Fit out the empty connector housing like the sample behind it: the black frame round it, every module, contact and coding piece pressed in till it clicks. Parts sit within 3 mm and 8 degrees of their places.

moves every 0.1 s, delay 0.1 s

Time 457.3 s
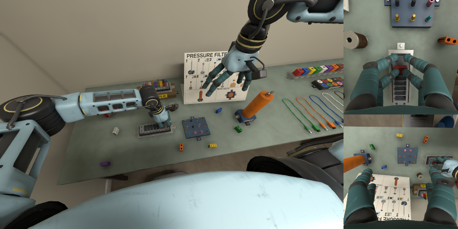C558 R542573322500600500402500480112t519434631i519566631m481566631r481434631e602510275 L488637321524597505518500402009t519513631i519487631m481489630r481511630e409565285 E489558

L499507499m500497501
L499508499m500496501r500503501
L499509499
L499511499m500495502r500504502
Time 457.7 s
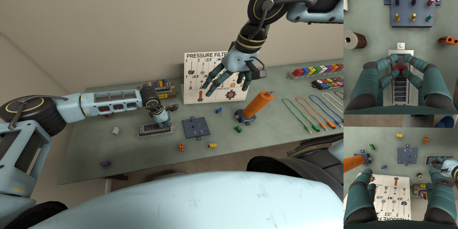C558 R542573323500600500402500480112t519434631i519566631m481566631r481434631e601510275 L488638322524597505517501402009t519513631i519487631m481490630r481510630e409565286 E489558

L499511499m500495502
Lm500494502r500505502
Lm500494503r500506503
L499508500
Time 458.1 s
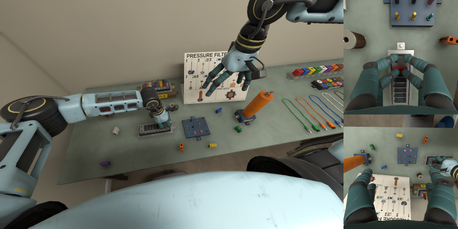C558 R542573323500600500402500480112t519434631i519566631m481566631r481434631e601510276 L488639322524597505517501402009t519513631i519487631m481490630r481510630e409566286 E489558

Lm500493503r500507503
hold
Lr500507504
L499506499m500492504r500508504
L499503499m500491504
L499499498r500509504
L499496498m500490504
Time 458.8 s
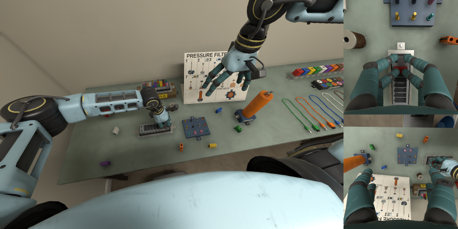C558 R542573323500600500402500480112t519434631i519566631m481566631r481434631e601510276 L488639322524597505518500402009t519513631i519487631m481490630r481511631e409566286 E489558

L501490495t500512500i500488500m500476502r500524502
L505483490500501498500t500519500i500481500m500465500r500534500
L515482478500504495500m500472498r500528499
L527486462501508491500m500493498r500507498e497498499
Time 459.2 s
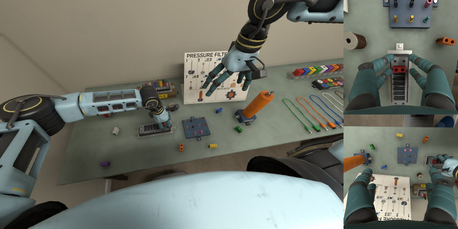C558 R542573322500600500402500480112t519434631i519566631m481566631r481434631e602510274 L490634319525597504516500401040t519529631i519473631m481462632r481538632e408564285 E489558

L538492449501512487500m500505499r500495499
L542496442501514485500i500498500m500508500
L542498442500514485500
L538501447500513487500
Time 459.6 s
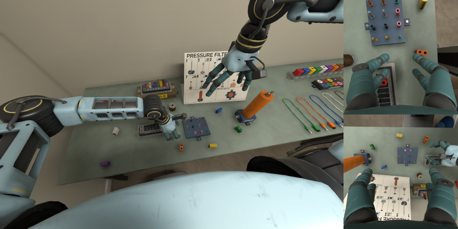C558 R542573322500600500402500480112t519434631i519566631m481566631r481434631e601510275 L501632305537593502505500400047t519532631i519469631m481466631r481534631e408565285 E489558

L530505458500510490500
L520511471500506493500
L511512483
hold
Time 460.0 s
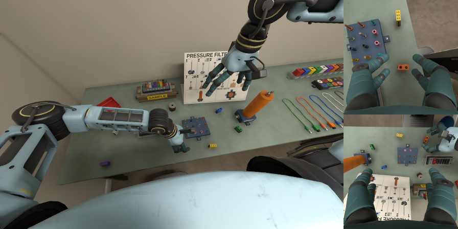C558 R542573322500600500402500480112t519434631i519566631m481566631r481434631e601510275 L512635292547588498494500400047t519532631i519469631m481468631r481533631e411571285 E489558

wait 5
L499500499
hold
hold
L499506499500501500500
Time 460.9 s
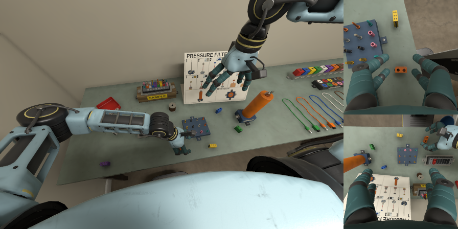C558 R542573322500600500402500480112t519434631i519566631m481566631r481434631e601510275 L512636291548588497494500400047t519532631i519469631m481468631r481533631e411572284 E489558

L499511499
L499516499
L499518499500501500500
L499517499
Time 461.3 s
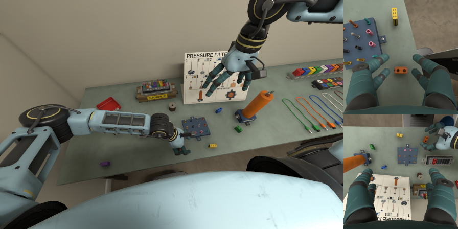C558 R542573322500600500402500480112t519434631i519566631m481566631r481434631e601510275 L512640291548588497493500400047t519532631i519469631m481468631r481533631e412574284 E489558

L499514499
L499510499
L499506499
hold
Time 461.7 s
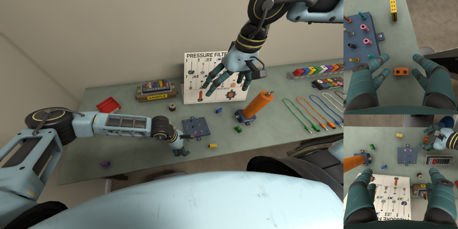C558 R542573322500600500402500480112t519434631i519566631m481566631r481434631e601510275 L512644291548588496492500400047t519532631i519469631m481468631r481533631e412576283 E489558

hold
hold
Lt500490501i500505500m500510500r500489500
hold
Lt500495500i500505500m500506500r500494500
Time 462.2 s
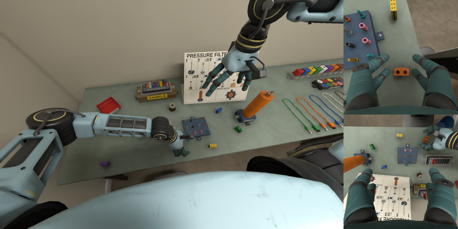C558 R542573322500600500402500480112t519434631i519566631m481566631r481434631e601510275 L512645291548588497492500400045t519530631i519469631m481469631r481531632e412576283 E489558

Lt500497500i500505500m500504500r500496500
Lt500498499i500503499m500502499r500498499
Lt500493498i500507498m500509497r500491497
Lt500489497i500514496m500517495r500483495
